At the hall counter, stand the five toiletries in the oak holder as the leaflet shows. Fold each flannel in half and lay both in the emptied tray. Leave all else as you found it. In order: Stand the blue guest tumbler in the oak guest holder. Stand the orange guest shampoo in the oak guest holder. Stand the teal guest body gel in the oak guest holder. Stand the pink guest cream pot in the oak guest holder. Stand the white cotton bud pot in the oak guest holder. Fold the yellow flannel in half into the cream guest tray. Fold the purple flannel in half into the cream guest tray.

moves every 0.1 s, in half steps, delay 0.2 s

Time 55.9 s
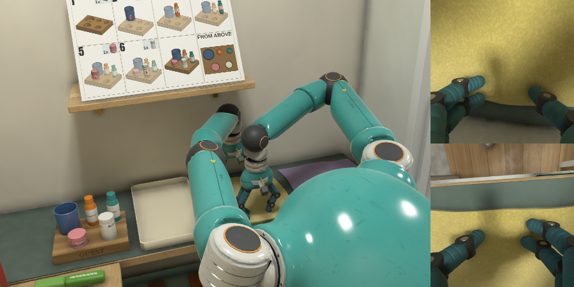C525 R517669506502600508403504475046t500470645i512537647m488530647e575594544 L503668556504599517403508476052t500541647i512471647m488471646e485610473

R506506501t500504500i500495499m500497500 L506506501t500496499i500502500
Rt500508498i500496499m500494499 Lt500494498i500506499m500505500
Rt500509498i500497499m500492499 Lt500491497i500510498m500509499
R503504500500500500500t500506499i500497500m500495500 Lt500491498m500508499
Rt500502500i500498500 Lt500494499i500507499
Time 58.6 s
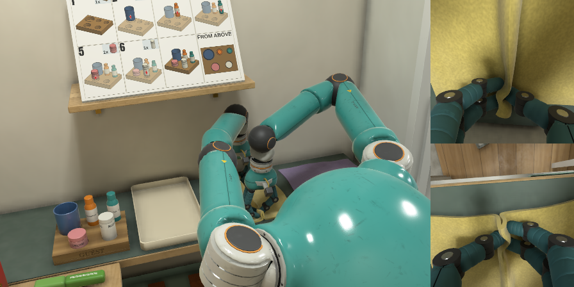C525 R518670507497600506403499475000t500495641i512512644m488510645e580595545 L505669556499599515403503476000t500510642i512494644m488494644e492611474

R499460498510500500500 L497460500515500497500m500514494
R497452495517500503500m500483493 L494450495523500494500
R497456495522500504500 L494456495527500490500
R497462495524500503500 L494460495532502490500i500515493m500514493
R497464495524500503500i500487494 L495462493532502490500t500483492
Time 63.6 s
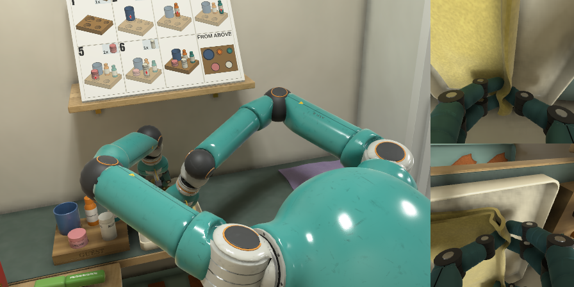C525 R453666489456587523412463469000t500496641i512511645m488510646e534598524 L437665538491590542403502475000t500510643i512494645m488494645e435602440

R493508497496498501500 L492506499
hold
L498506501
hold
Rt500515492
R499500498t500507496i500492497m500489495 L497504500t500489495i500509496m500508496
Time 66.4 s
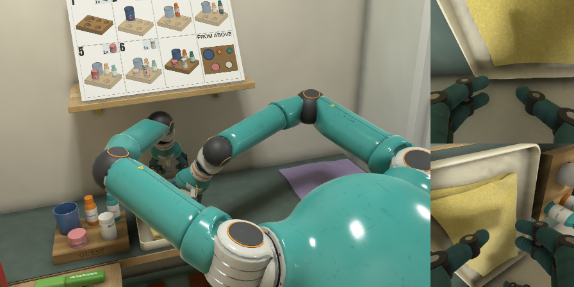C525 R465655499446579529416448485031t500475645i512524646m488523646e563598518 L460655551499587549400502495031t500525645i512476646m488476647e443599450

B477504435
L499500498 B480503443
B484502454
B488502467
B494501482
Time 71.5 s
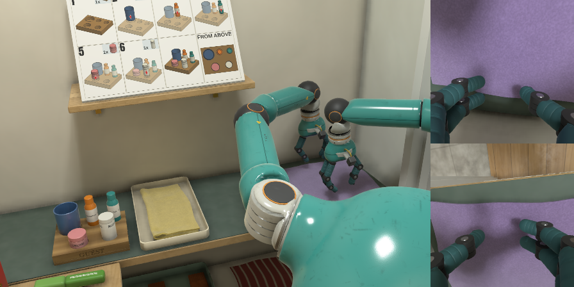C525 R581662524512599507403513479041t500470646i512529646m488529646e637598480 L570661573513599511403515479041t500530645i512471646m488471647e515602508

R504536502500500503500 L505536511
R503528500500498503500 L503530508500500503500
R501518502500498503500 L502518506
R501512502 L502510503501500502500
R501508502
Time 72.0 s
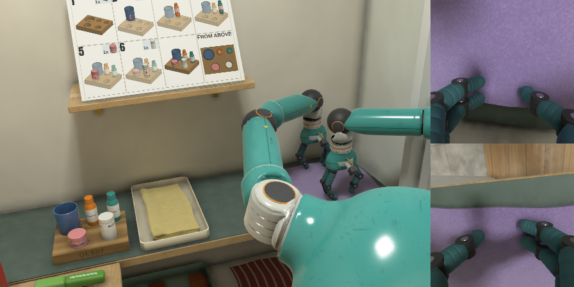C525 R582669524510599506403511478041t500470646i512529646m488529646e639603481 L571668575509599510403511478042t500530645i512471646m488471647e520606509

R501506502
R501506502i500501501 L501506502
hold
R501506502 Lt500499501
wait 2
R507506503 L505506504
R516506506500502497500i500502501m500500501 L513506505
R525506507 L523506508499502496500
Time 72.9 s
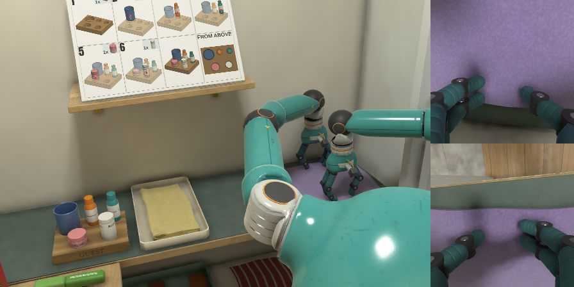C525 R582670524509599506403510478041t500470646i512528646m488529646e640604481 L571668575508599511403510478042t500531646i512471646m488471647e521606509

R533506508 L530506508
R531508510498502501500i500495500 L527508508498500501500t500496499
R522510507497500507500i500491500 L521510505499500508500t500494499
R515510504497500510500i500489500 L514510502498502511500t500493499
R511510502498500511500i500488499m500498499 L510510500496502512500t500492499
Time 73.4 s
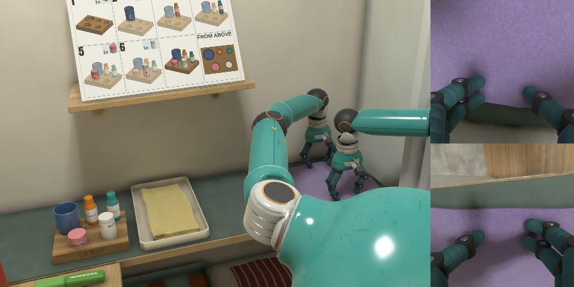C525 R586669525508600506403509479046t500470646i512537647m488530647e644604480 L575668576508599510403510478046t500534646i512471646m488471647e528608509

R508510501499500508500i500487499 L507510500497500510500t500495499i500502500m500502500
Ri500487498m500498499 Lt500493498i500505499m500505499
Ri500487498 Lt500493498i500505499m500506499
Ri500487498 Lt500495499i500504500m500504499
Ri500489498 Lt500498500i500503500m500502500
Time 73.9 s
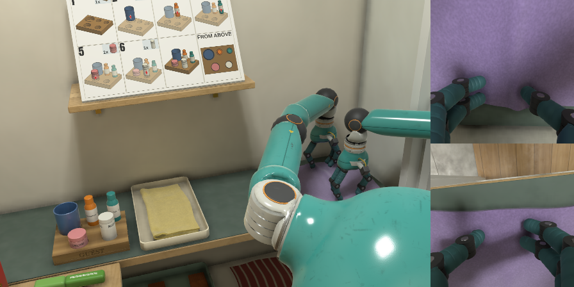C525 R587670526498600504402499478043t500470646i512533648m488529647e649606480 L577668576499600508402500478041t500531645i512473646m488473646e539610508

Rm500501500
Rt500505500i500498499m500495500 Lt500494499i500506499m500505499
Ri500501500 Lt500485496i500513497m500511497
R503506500t500505500i500502500 L500508500t500476491i500520494m500518494
Rt500505500m500495500 Lt500478491i500519494m500517494
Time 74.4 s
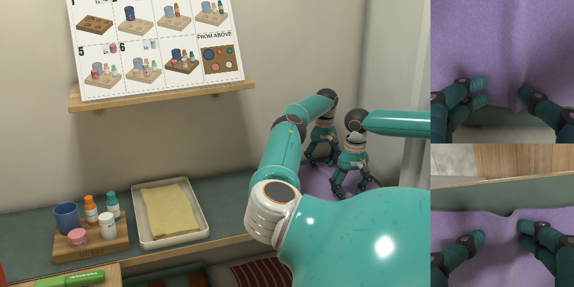C525 R588670526499600504402500479039t500471645i512526646m488528646e649606480 L577668576499600508402501478034t500527645i512474646m488476646e539610508

Rt500505500m500495500 Lt500484494i500516495m500514496
Rt500506500 Lt500490497i500512497m500510498
Rt500506500m500495500 L500504500t500490497m500510497
Rt500506500m500494500 L498506501t500489496i500512497m500511497
Rt500507500 Lt500488495i500513496m500512496
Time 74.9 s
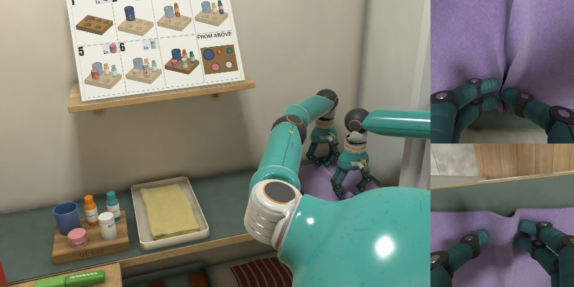C525 R588670526499600504402500478032t500476646i512528646m488523647e649606480 L577669576499600508402501478001t500508640i512490643m488491643e539610508

Rt500507499m500494499 L498508501t500487494i500514495
Rt500508499m500493499 Lm500513495
Rt500502499m500493499 L498508501t500486493i500515494m500514494
hold
Rm500493499
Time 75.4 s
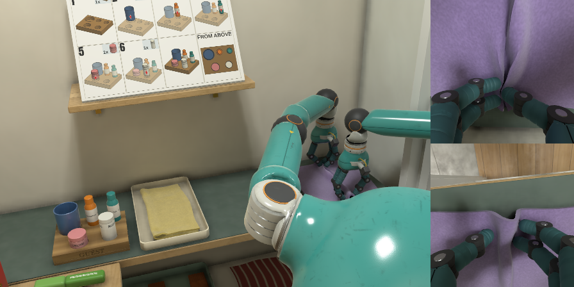C525 R588670526499600504402500478023t500483646i512528646m488520647e649606480 L577669576499600508402501478000t500508641i512491644m488492644e539610508

Rt500507498i500497500m500495498 Lt500485493
Rt500517493i500490498m500488495 L498508501
R503506500t500525488i500483495m500481492
Rt500522488i500482494m500481492 L498508501i500515493m500514494
Rt500515492i500486496m500484494 Lt500485492
Rt500514493
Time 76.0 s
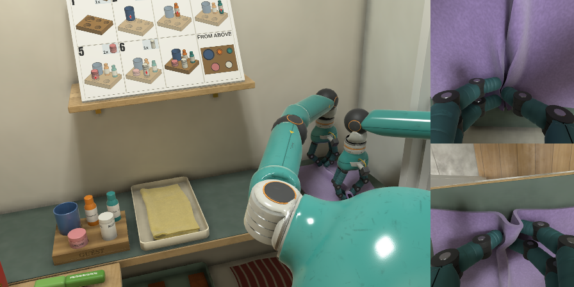C525 R588671526499600504402500478004t500495641i512521645m488512645e649606480 L577669576499600508402501478000t500507642i512491644m488492644e539610507

Rm500483494
Ri500491497 Li500516493
Rt500515492i500490497m500482493
R501498502 L498502501
R501488502 L498492501m500514493
R499468498506500501500t500516491i500489496m500481492 L499472498503500505500t500484492
R498446494516500501500 L498450497514500512500m500514494
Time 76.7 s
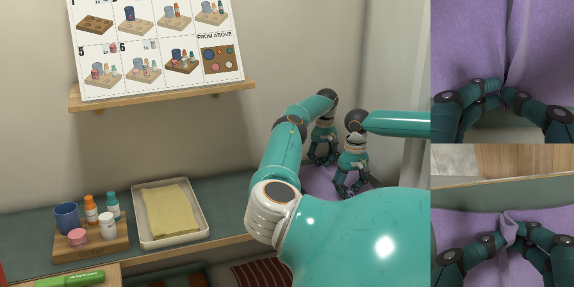C525 R588670526499600504402500479000t500497641i512515644m488512646e649606479 L577668576499600508402501478000t500508642i512492645m488493644e540610507

R497436492526500501500 L495438493523500518500
R497438492531500502500m500480492 L494440492525500521500i500515493
R497440492534500503500 L495442493526500523500t500488494i500511495m500511495
R498442494534500503500e527458479 L497446495526500523500t500508506i500495504m500496504
R498464497521500502500t500517491i500489496m500480491e514470485 L498466497516500516500t500506506i500497504m500497504
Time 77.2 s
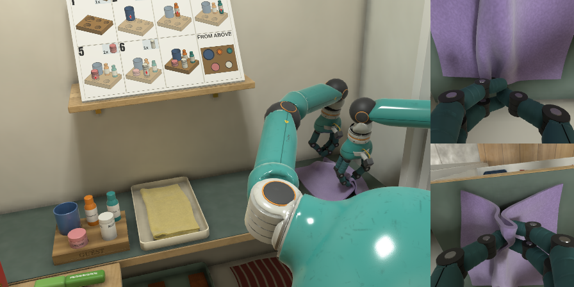C525 R588657525498598521402503479000t500497642i512514644m488512646e655598477 L576656575487597522403492478000t500502640i512498642m488498643e534599507

Lt500504504i500499503m500499503
Rt500517490 Lt500500501i500499501m500499501
Rt500517490i500488496m500479491 L500502500t500490496i500507497m500508497
Lt500481490i500514493m500515493
Ri500488495 Lt500477486i500518490m500519490
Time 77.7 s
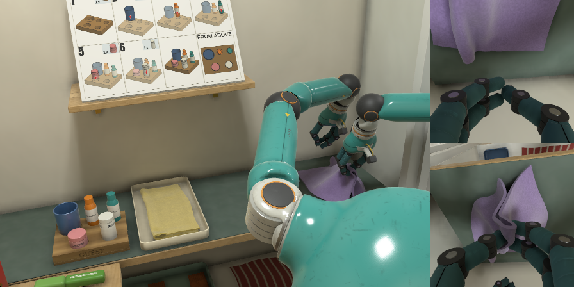C525 R587649525497593537402505479000t500498642i512515644m488512647e658592474 L575649575476591533404484476000t500507645i512495646m488495647e534593505

R500500500 Lt500483490i500514493m500515492
Rt500518489i500488495 Lt500489494i500509496m500510495
L497502500499500498500t500496496i500503498m500504497
R497502500 L495504496495500496500t500511501i500489501m500489501
R493504500 L489510491491498491500t500525502i500477502m500475502
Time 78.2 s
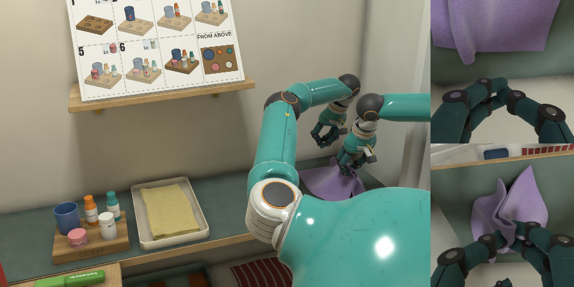C525 R587649525497593536402505479000t500498642i512514645m488512647e658592474 L575649575477591533404484476000t500503643i512498645m488498646e534593505

R490504500 L482514486487498489500i500480502m500477502
R487506499 L478518479482498486500t500520501i500480501m500479501
R487506499 L474522477480496482500m500489500
R486508500 L472526478479496481500
R484508499 L474528477477496482500t500501500i500497500m500498499
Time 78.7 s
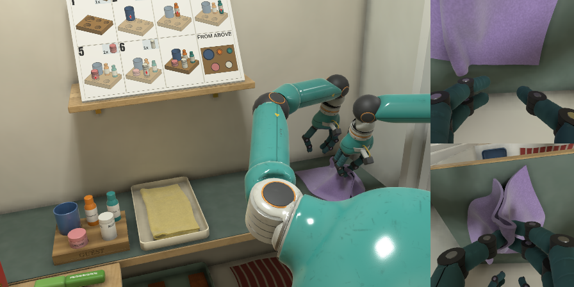C525 R585650525497593536402505479000t500498642i512514645m488512647e657592474 L571652571485596522403491476036t500528645i512475647m488474647e527594506

R484508499 L479540481481498484500m500500499
R483508500 L484550487487498489500
R486508500 L493546493
R490506500 L498532497
L500516500499500498500
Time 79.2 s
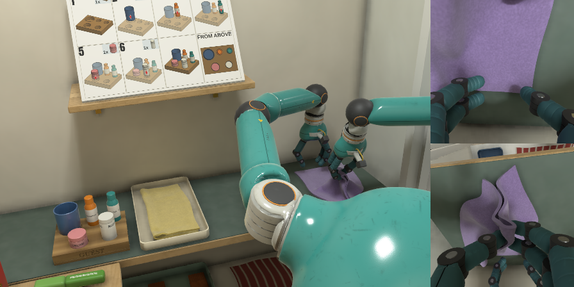C525 R580652525497593536402505479000t500498642i512514645m488512647e653593476 L565663566498600506403500474042t500531645i512471647m488471646e516599508

L500506500
L500502500
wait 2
L500502500
L500504500
L500506500
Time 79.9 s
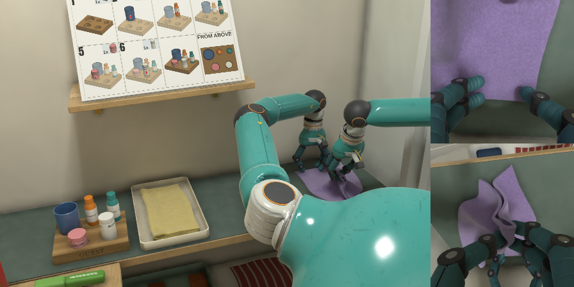C525 R580653525497593536402505479000t500498642i512514645m488512647e652594476 L565667565499600506403501474042t500530645i512471647m488471646e515601508

L500506500
L500506500
L500506500
L500506500
hold
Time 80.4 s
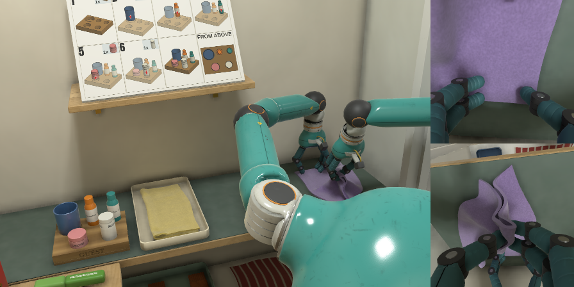C525 R580653525497593536402505479000t500498642i512514645m488512647e652594476 L565668565499600506403501474042t500530645i512471647m488471646e515602508

hold
Li500501500
Lt500500501
L500504500
L500506500
Lt500499500
hold
L500508500
hold
Lm500500501
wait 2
L498506501
L493506500
L486508498
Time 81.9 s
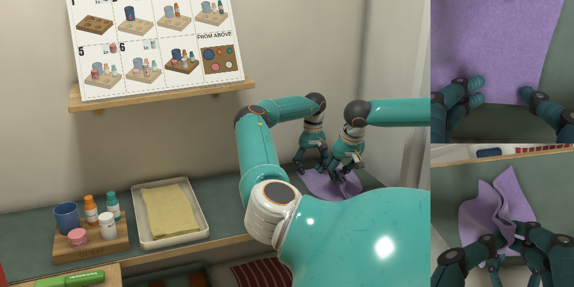C525 R580653525497593536402505479000t500498642i512514645m488512647e652594476 L565669565499600506403500474042t500530646i512471647m488471647e515602509

L472508495m500501500
L460506492t500502500i500502499
L454506491t500503501m500502499
L453508489500500503500t500504501
L454508491t500504501i500503499m500503499
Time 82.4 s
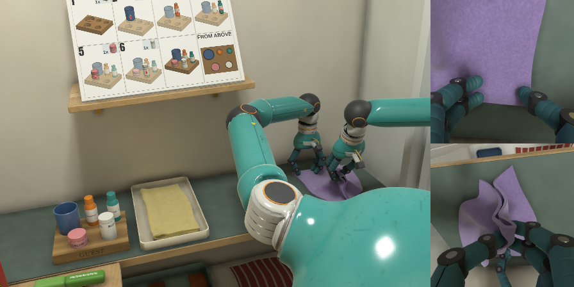C525 R580653525497593536402504479000t500498642i512514645m488512647e652594476 L560669564500600506403501474041t500528645i512469647m488470647e510602508

L460508492t500505501
L468508493t500505501i500504500
L478508496t500506501
hold
Lt500507502i500504500
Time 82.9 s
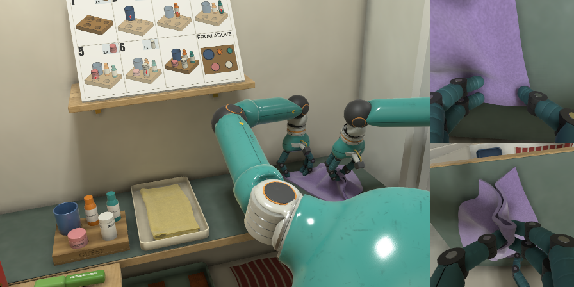C525 R580653525497593536402504479000t500498642i512514645m488512647e652594476 L551669562499600506403501474040t500528645i512470646m488471646e500600506

Li500505500
Lt500506501m500502500
Lm500502500
Lt500507501
Li500505499
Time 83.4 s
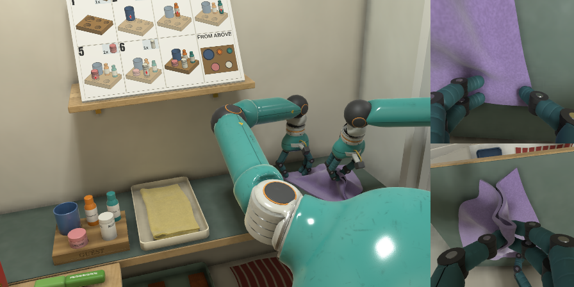C525 R580653525497593536402505479000t500498642i512514645m488512647e652594476 L551669562499600506403501474041t500529646i512470647m488471646e500600506

hold
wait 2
Lm500501500
L498500501500500500500t500505501
L496496501
L493490500
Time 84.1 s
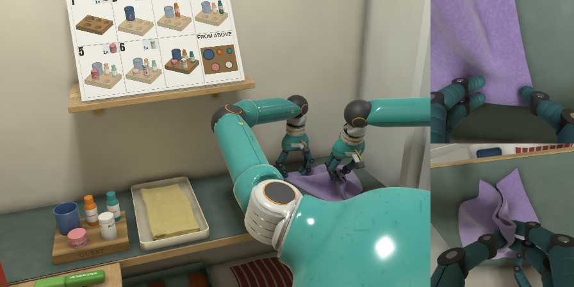C525 R580653525497593536402505479000t500498642i512514645m488512647e652594476 L551669562499600506403501474041t500531646i512472646m488472647e500600506

L506474501500500503500t500502500i500499500m500499500
L526458506499500506500t500499499i500497500
L551464510497500507500t500496499i500497501
L568484513497500510500t500496499
L575498516498500511500
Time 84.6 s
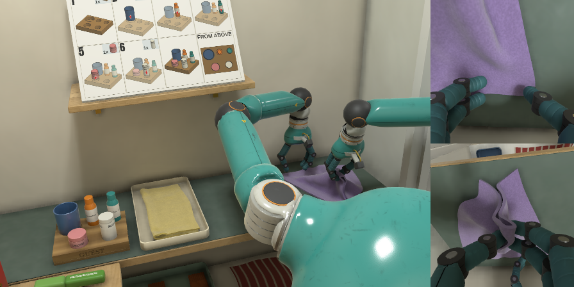C525 R579653525497593536402505479000t500498642i512514645m488512647e652594476 L556662563496600505403497474044t500533646i512472646m488472647e507598507

L572500515498500511500t500498500
L557500511499500508500
L539500507499500506500
L520500503
hold
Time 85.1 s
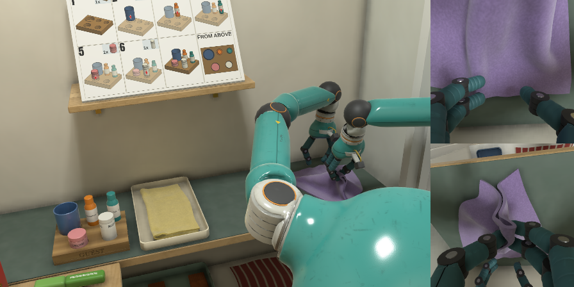C525 R580653525497593536402505479000t500498642i512514645m488512647e652594476 L573661566488599503404489474041t500530645i512471647m488471647e532602508

hold
hold
L500506503
L500512503500500497500
L498522501502498496500
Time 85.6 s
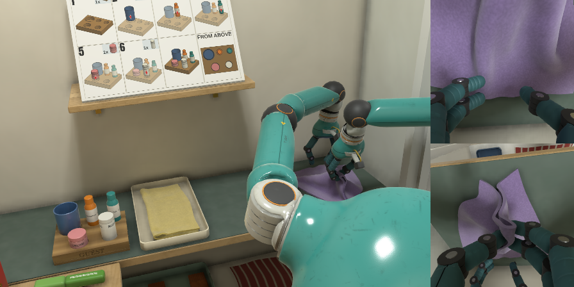C525 R580653525497593536402505479000t500498642i512514645m488512647e652594476 L573661567487599503404489474041t500530646i512471647m488471647e533602508

L498530501503496493500
L500530503
L500522503501498494500
L498514501i500499500
L498508501
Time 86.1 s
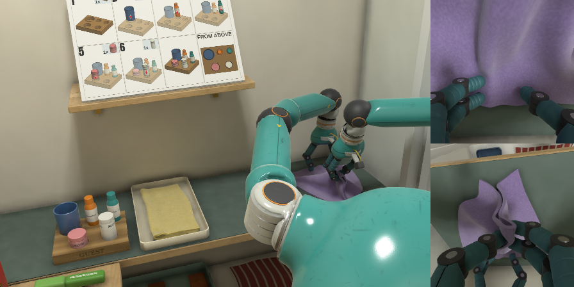C525 R580653525497593536402505479000t500498642i512514645m488512647e652594476 L573668567492600504404493472041t500530646i512472647m488471647e529605509

L498508501
hold
Lm500499500
Li500498500
hold
Li500497501
hold
Lm500498501
hold
L492506499500500503500
L481506494i500497501
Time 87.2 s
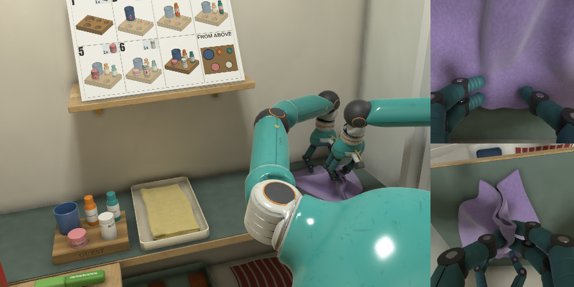C525 R580653525497593536402505479000t500498642i512514645m488512647e652594476 L573668567493600505404495472041t500530646i512472646m488471646e528605509

L473506492498498504500i500498501
L467506492m500501500
L471508494500500500500i500506500m500502500
L479510495503500493500i500510500
L486512498503500490500i500512499m500503499
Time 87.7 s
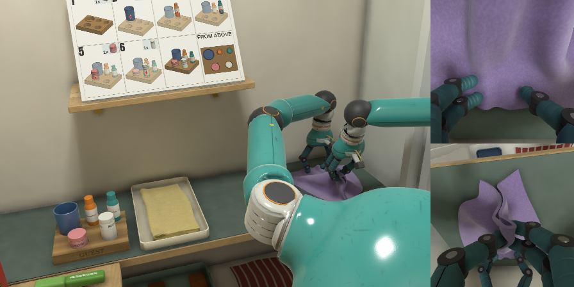C525 R580653525497593536402504479000t500498642i512514645m488512647e652594476 L569668566493600504404495471047t500530646i512462648m488469647e523604509

L492510499502500489500t500497500i500504499m500504499
L493510497t500492498i500506498m500507498
L494508499499500498500t500489497i500506498m500509498
L498508501500500500500t500492498i500504499m500506499
Lt500496500i500501500m500503500
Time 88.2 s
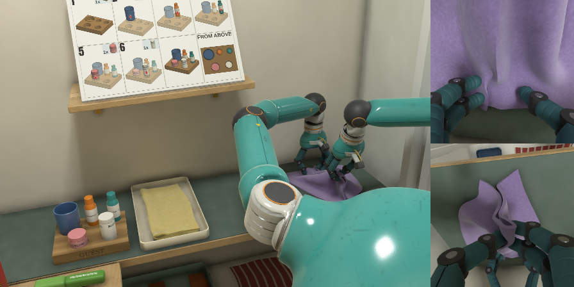C525 R579653525497593536402505479000t500498642i512514645m488512647e652594476 L566669565502600507404503471039t500527645i512468647m488473646e513603509

hold
Lm500500501
Lt500492498i500506499m500506499
Lt500483494i500513497m500513496
Lt500476490i500518495m500518494
Lt500479492i500517496m500517495
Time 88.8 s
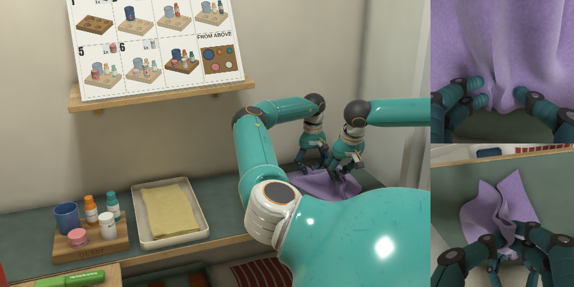C525 R580653525497593536402505479000t500498642i512514645m488512647e652594476 L566669565502600507404503471032t500523644i512471646m488477646e513603509

L499504498i500513497m500513497
Lt500488496i500511498m500513497
Lt500487495i500512497m500514496
L497506500t500486494m500515495
Lt500486493i500513495m500516494
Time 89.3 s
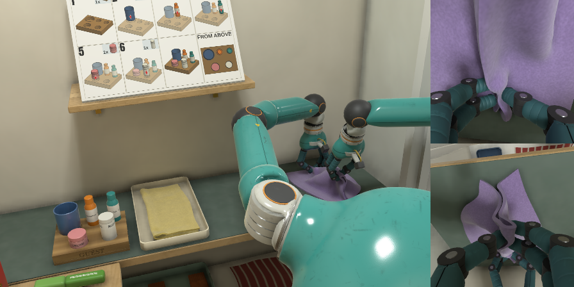C525 R580653525497593536402505479000t500498642i512514645m488512647e652594476 L567670566502600507404504471005t500507640i512483644m488486644e513603509

Lt500485493i500514495m500517494
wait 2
L499508498t500485492m500518493
Li500515495
hold
R500494500 L497502500
R500486500 L497494500t500484492m500519493
R500476500 L498476501502500506500
R499472498503498500500 L499454506508500514500i500514494
R499476496 L499446508512502521500t500483491i500515494m500520492
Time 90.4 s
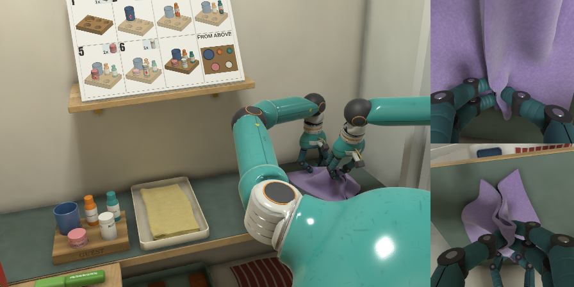C525 R580651525497593536402505479000t500498642i512514645m488512647e652593476 L567669565502600507404504472003t500506642i512485645m488486646e513603509

R499484496504498502500 L497450510514502527500
R499490496504496502500 L498454511516500530500t500482490
R499492496m500478490 L498454511516500530500
R499492496504498502500 L496454512516502530500
R498492494504496502500 L496456512517502527500
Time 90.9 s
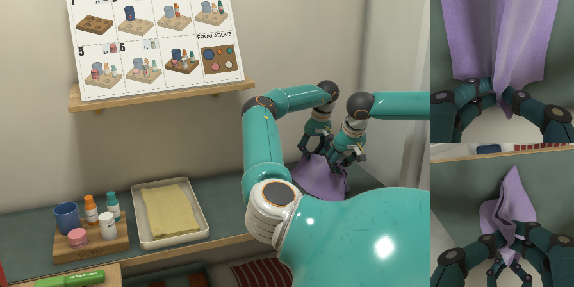C525 R579646524495592539403504477000t500498642i512514645m488512647e653591475 L565654568480596520405486471003t500507643i512486645m488487646e523594507

R499492496 L497464510515500524500
R500494497501498502500 L497472507510500517500
R500498497 L499484506505500511500
Lt500480489
hold
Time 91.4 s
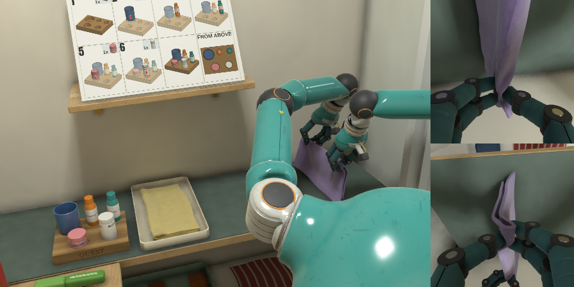C525 R579644523492591541403503475000t500498642i512514645m488512647e655590474 L564645571461587530409470470003t500508643i512486645m488487646e530590505

L497502502
hold
hold
hold
hold
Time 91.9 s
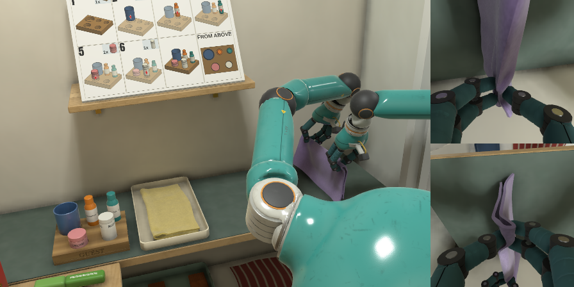C525 R579644523492591541403503475000t500498642i512514645m488512647e655590474 L564644571459586531410469469003t500508643i512486645m488487646e531590504

hold
hold
hold
hold
hold
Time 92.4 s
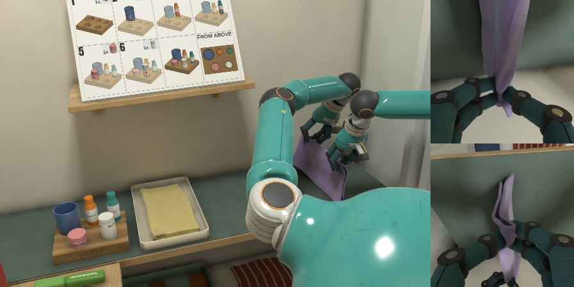C525 R579644523492591541403503475000t500498642i512514645m488512647e655590474 L564644571459586531410469469003t500508643i512486645m488487646e531590504

hold
B495504504
B485510510
B474516517
B465522523
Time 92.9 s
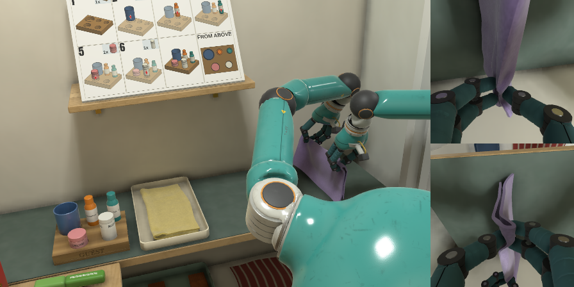C525 R578644523492591541403503474000t500498642i512514645m488512647e654590474 L564644571459586531410468469003t500508643i512486645m488487646e530590504

B458527528
B453530531
B450531533
Lm500520492 B449532534
B450531534
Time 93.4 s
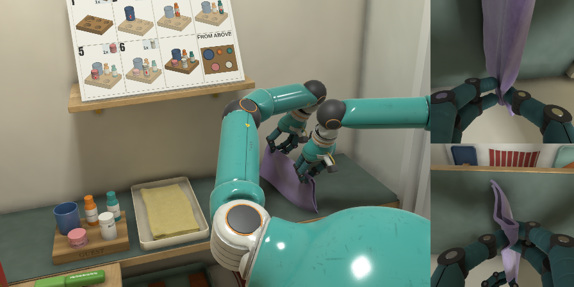C525 R550644507488591540406503466000t500498642i512514645m488512647e630590465 L530644553457586527413469461003t500508643i512487645m488488646e504590483

B454528531
Li500514495m500519491 B460525527
B468520521
Lm500519491 B478514515
B488508509
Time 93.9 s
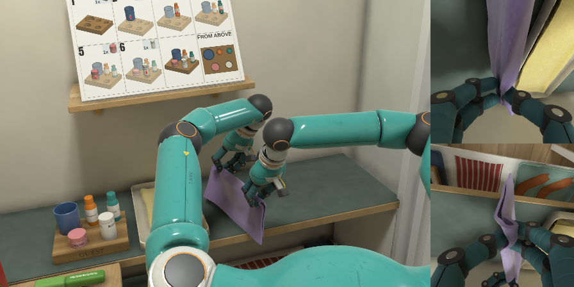C525 R512644479483591538411503454000t500498642i512514645m488512647e595590447 L487643522454586522419469450003t500508644i512487644m488488646e468590448

Lt500479488
hold
hold
hold
hold
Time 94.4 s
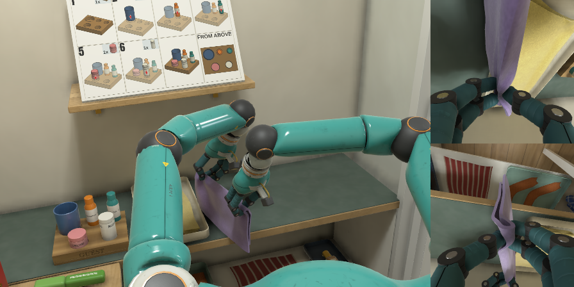C525 R506644474482591538412503452000t500498642i512514645m488512647e591590445 L480644517453586521420469448003t500508644i512488644m488489646e464590444

R500500497
hold
hold
R500500500 L500500500
hold
